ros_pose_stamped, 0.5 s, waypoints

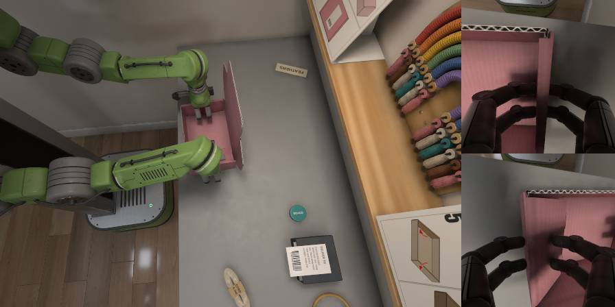R 541 -115 48, 0 24 -97, -3 97 24, 34, tips 18 -24 130, 18 26 131, -18 24 130, -18 -24 131. L 538 108 21, 0 0 -100, -3 100 0, 5, tips 18 13 130, 18 -8 128, -18 -8 128, -18 13 130. Base. Camera 595 -369 799, 3 35 -94, 99 -14 -2
right_pose: {position: {x: 0.5414, y: -0.1152, z: 0.0484}, orientation: {x: -0.014, y: 0.992, z: 0.122, w: 0.002}}
right_gripper: {position: 0.0335}
right_thumb: {thumb_x: 0.0184, thumb_y: -0.0239, thumb_z: 0.1305}
right_index: {index_x: 0.0184, index_y: 0.0256, index_z: 0.1315}
right_middle: {middle_x: -0.0184, middle_y: 0.0243, middle_z: 0.1302}
right_ring: {ring_x: -0.0184, ring_y: -0.0242, ring_z: 0.1305}
left_pose: {position: {x: 0.5376, y: 0.1078, z: 0.0210}, orientation: {x: -0.016, y: 1.000, z: -0.002, w: 0.000}}
left_gripper: {position: 0.0046}
left_thumb: {thumb_x: 0.0179, thumb_y: 0.0129, thumb_z: 0.1297}
left_index: {index_x: 0.0184, index_y: -0.0077, index_z: 0.1278}
left_middle: {middle_x: -0.0184, middle_y: -0.0080, middle_z: 0.1278}
left_ring: {ring_x: -0.0184, ring_y: 0.0129, ring_z: 0.1301}
base: {forward: 0.0000, left: 0.0000, turn_left: 0.000}

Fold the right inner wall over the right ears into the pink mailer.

right_pose: {position: {x: 0.5416, y: -0.1337, z: 0.0362}, orientation: {x: -0.014, y: 1.000, z: 0.005, w: 0.003}}
right_gripper: {position: 0.0289}
right_thumb: {thumb_x: 0.0184, thumb_y: -0.0221, thumb_z: 0.1304}
right_index: {index_x: 0.0184, index_y: 0.0224, index_z: 0.1303}
right_middle: {middle_x: -0.0184, middle_y: 0.0226, middle_z: 0.1303}
right_ring: {ring_x: -0.0184, ring_y: -0.0206, ring_z: 0.1300}
left_pose: {position: {x: 0.5378, y: 0.1069, z: 0.0211}, orientation: {x: -0.015, y: 1.000, z: -0.001, w: 0.000}}
left_gripper: {position: 0.0000}
left_thumb: {thumb_x: 0.0189, thumb_y: 0.0008, thumb_z: 0.1226}
left_index: {index_x: 0.0184, index_y: 0.0091, index_z: 0.1158}
left_middle: {middle_x: -0.0184, middle_y: 0.0089, middle_z: 0.1148}
left_ring: {ring_x: -0.0184, ring_y: -0.0088, ring_z: 0.1156}
base: {forward: 0.0000, left: -0.0001, turn_left: 0.000}
